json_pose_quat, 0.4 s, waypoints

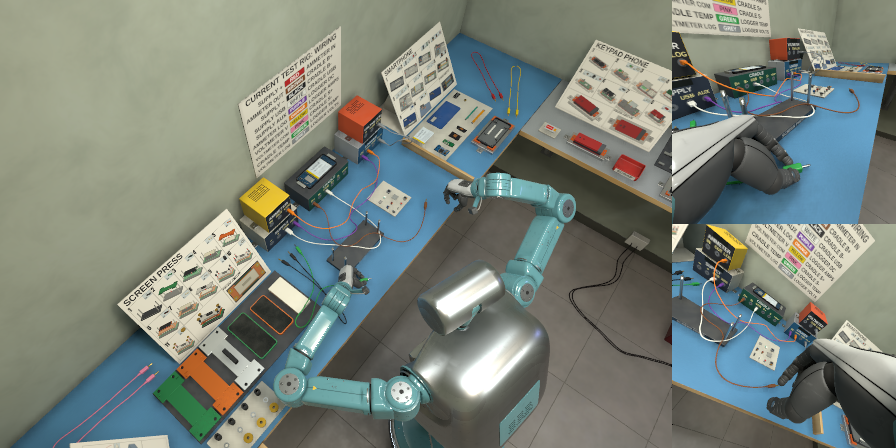R 468 -309 223, 0 4 -100, 100 -7 0, 11, tips 15 28 124, 15 65 125, 7 44 74. L 531 25 15, -23 -57 -79, -93 37 0, 1, tips 16 -34 124, 16 -56 126, 7 -44 68. Base. Camera 62 535 1474, 41 -34 -85, -65 -76 -1
{"right": {"position": [0.468, -0.309, 0.223], "rotation": [0.013, -0.730, -0.683, -0.013], "gripper": 0.011, "thumb": [0.015, 0.028, 0.124], "index": [0.015, 0.065, 0.125], "middle": [0.007, 0.044, 0.074]}, "left": {"position": [0.531, 0.025, 0.015], "rotation": [0.269, 0.532, -0.782, 0.184], "gripper": 0.001, "thumb": [0.016, -0.034, 0.124], "index": [0.016, -0.056, 0.126], "middle": [0.007, -0.044, 0.068]}, "base": [0.000, 0.000, 0.000]}

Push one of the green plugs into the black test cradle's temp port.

{"right": {"thumb": [0.014, 0.028, 0.125], "index": [0.015, 0.066, 0.125]}, "left": {"position": [0.525, 0.038, 0.057], "rotation": [0.276, 0.540, -0.772, 0.193], "gripper": 0.000, "thumb": [0.016, -0.041, 0.122], "index": [0.017, -0.048, 0.123], "middle": [0.007, -0.044, 0.064]}}
